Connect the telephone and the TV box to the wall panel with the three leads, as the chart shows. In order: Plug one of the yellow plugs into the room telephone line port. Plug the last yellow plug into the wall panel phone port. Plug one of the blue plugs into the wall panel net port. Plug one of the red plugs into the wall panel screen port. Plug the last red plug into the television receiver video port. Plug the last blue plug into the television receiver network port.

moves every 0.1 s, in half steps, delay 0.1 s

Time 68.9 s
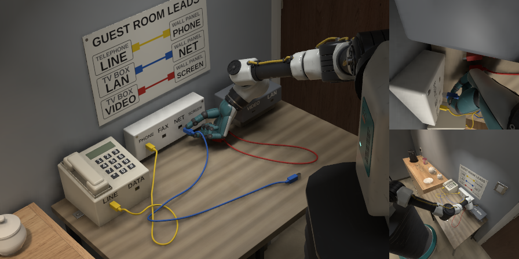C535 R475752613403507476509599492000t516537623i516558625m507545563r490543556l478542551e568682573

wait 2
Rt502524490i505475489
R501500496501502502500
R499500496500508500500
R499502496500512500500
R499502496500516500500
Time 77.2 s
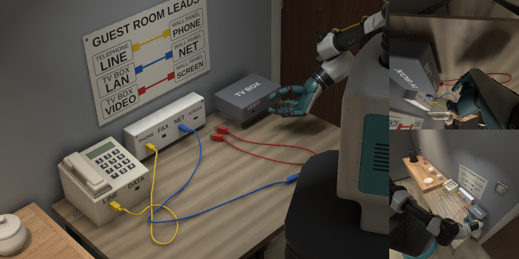C535 R541742626400497493498598481012t515528624i515566625m507543574r490540566l479539559e613661578

B510493448
B507496463
B504497479
hold
hold
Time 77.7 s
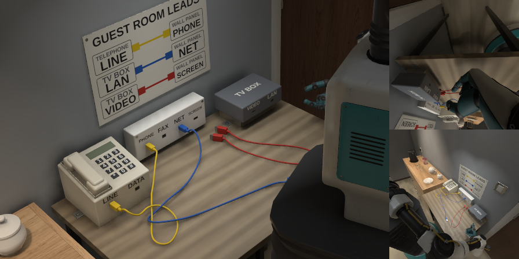C535 R562742632400497507496598482012t515528624i515566625m507543574r490540566l479539559e625661575

hold
R490496495502494493500 B500500500
R476496491504484484500
R459496488509474474500
R447496485513466467500
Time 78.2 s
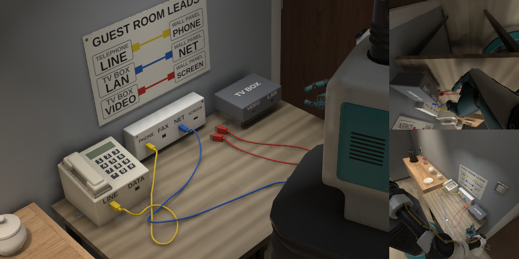C535 R559742631400503500503599483012t515528624i515566625m507543574r490540566l479539559e623659576

R440496483520462463500
R436496482524462463500
R435498480529462466500
R435500478536462468500
R433500479544464472500
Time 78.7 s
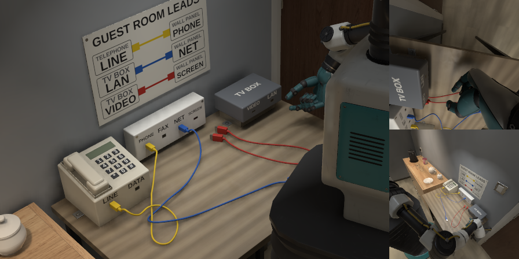C535 R545744625410534473533594508012t515528624i515566625m507543574r490540566l479539559e621664576

R433500479549466477500
R430500475554468479500
R431502473559472482500
R431502473563476487500
R435504472565478493500
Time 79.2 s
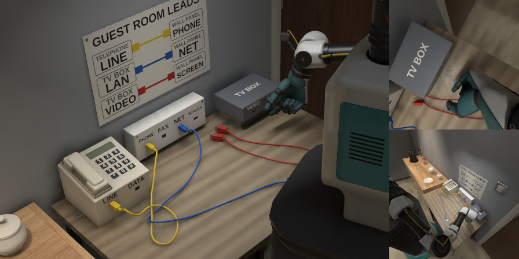C535 R529745620427562472541573555012t515528624i515566625m507543574r490540566l479539559e617686567

R437506471566482497500
R441508470566486499500
R441508470569490500500
R445510471568492502500
R449514472562496504500
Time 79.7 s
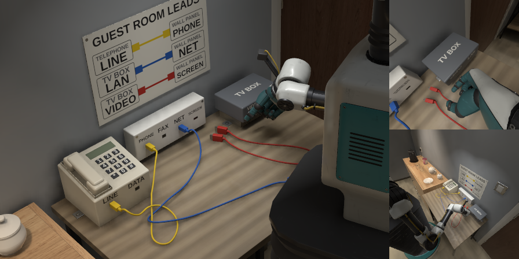C535 R514747615430572501533531589012t515528624i515566625m507543574r490540566l479539559e603713540

R459520475551498503500
R469528480539498503500
R481536487523498501500
R493534492
R499520496
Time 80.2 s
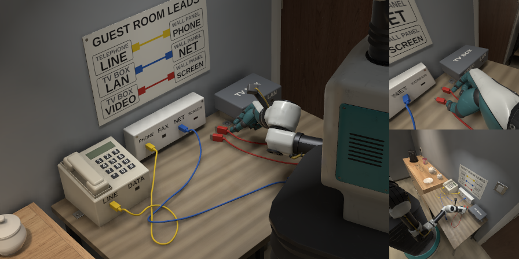C535 R506752612428566523531500595012t515528624i515566625m507543574r490540566l479539559e594720525

hold
hold
hold
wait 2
R500498500
R501498502
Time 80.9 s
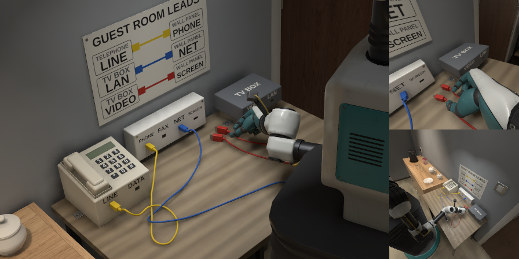C535 R506754612428566523531500595012t515528624i515566625m507543574r490540566l479539559e594720525

hold
hold
hold
R492504500
R482512503
R475522506
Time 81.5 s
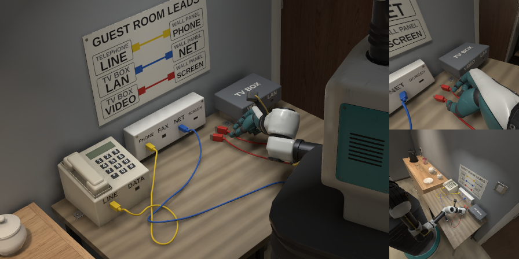C535 R505755612428566523531500595012t515528624i515566625m507543574r490540566l479539559e593721525

R473524506500502500500
R475524506
R478520505
R484516503
R490510501
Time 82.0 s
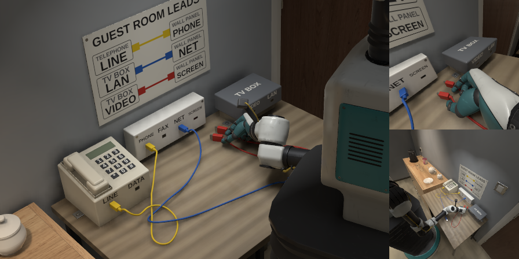C535 R500761614428566524532500595012t515528624i515566625m507543574r490540566l479539559e585721526

R496504499
hold
hold
Rt500504500i501495500
hold
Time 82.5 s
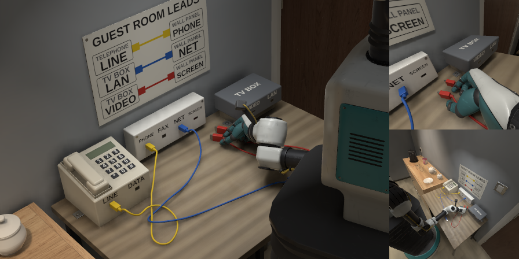C535 R499762614429566524532500595010t515529624i515565626m507543574r490540566l479539559e584721526

R498498499i500494500
Rt500503500i500495500
Rt500503500i501495500
Rt500503500i501494500
Rt500503501i501494500
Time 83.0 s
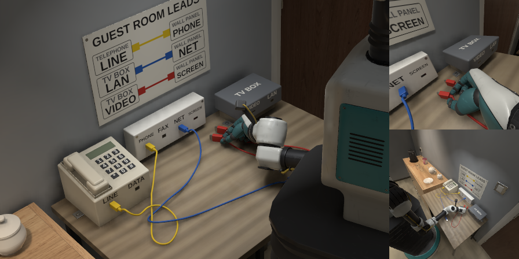C535 R499762614429566524532500595001t515534624i516556626m507543574r490540566l479539559e584721526

Rt500504500
Rt500505499i501493498
Rt501510497i502488496m500500498r500501498l500501498
Rt501512496i502486495m500500497r500500497l501500497
R498492499t501512496i502486495m500500497r500500497l501501497
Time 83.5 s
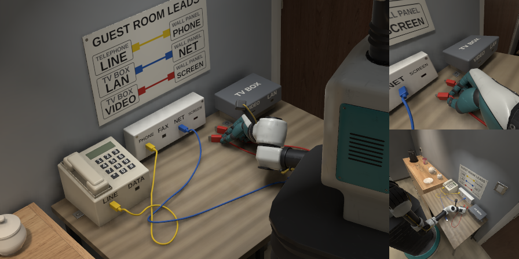C535 R499762614429566524531500595000t515536624i517554626m507543572r490540564l479539558e584721526

R498486499t501513496i502485494m500500497r500500497l501501498
R500476500m500500497r500500497l500500498
R500470500t501510497i502487496m500500497r500500497l500500498
R500464500t501507498i501491497m500500497r500500497l500500498
R499468498m500500497l500501498
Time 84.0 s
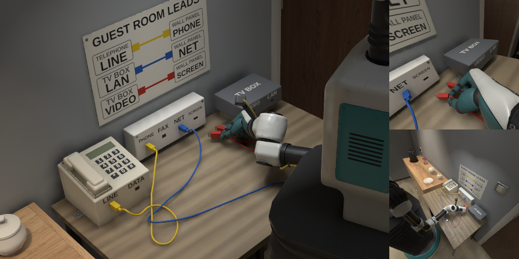C535 R499757614428566524531500595000t514536624i516553626m507543567r491540560l479540554e585721526

R499478498m500501498r499501498
hold
R499496498
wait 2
R497480497
R494462495499502502500
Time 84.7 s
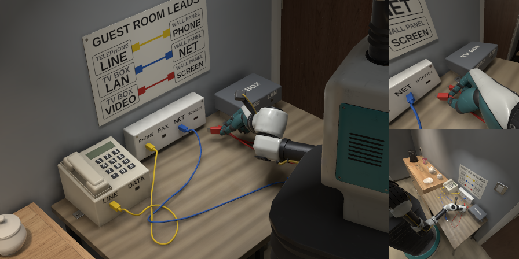C535 R499754614428566524532500595000t514535624i516553626m507544565r490541558l479541553e586721526

R492458494486506510500
R494468494472510519500
R496480495462514526500
R498490494457516530500
R498496494453516531500
